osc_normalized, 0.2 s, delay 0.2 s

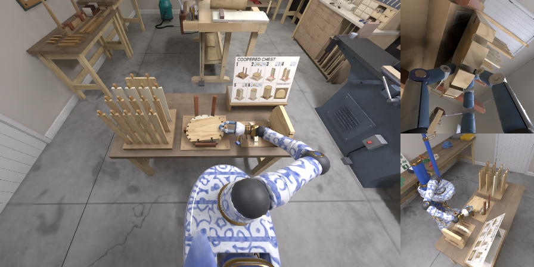R 510 14 79, 21 97 -15, 3 14 99, 14, tips 0 -30 145, 7 5 145, -3 5 145. Base. Head 0 58. Camera 9 151 808, 53 0 -85, 0 -100 0

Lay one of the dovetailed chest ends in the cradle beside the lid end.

[0.006, -0.003, -0.059, -0.104, 0.047, 0.002, 0.69, 0.000, 0.000, 0.000, 0.000, 0.000, 0.000, 0.000, 0.000, 0.000, 0.000, 0.000, 0.000, 0.000, 0.000]
